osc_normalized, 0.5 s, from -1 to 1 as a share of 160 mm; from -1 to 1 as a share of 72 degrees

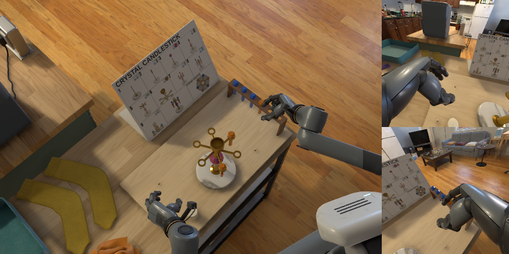R 585 -264 1004, 36 57 -74, 74 -66 -14, 22, tips 17 20 124, 26 73 125, 6 44 75, -13 40 66. L 467 188 1012, 47 -46 -76, -69 -72 1, 50, tips 17 -13 124, 27 -79 125, 6 -80 125, -13 -40 67. Camera 67 270 2229, 43 -20 -88, -48 -88 -4

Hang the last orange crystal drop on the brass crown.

[0.255, -0.377, -0.230, 0.004, -0.007, 0.032, 0.53, 0.000, 0.000, 0.000, 0.000, 0.000, 0.000, 0.000, 0.000, 0.000, 0.000, 0.000, 0.000, 0.000, 0.000, 0.000, 0.000, 0.000, 0.000, -0.04, 0.000, 0.000, 0.000, 0.000, 0.000, 0.000, 0.000, 0.000, 0.000, 0.000, 0.000, 0.000]
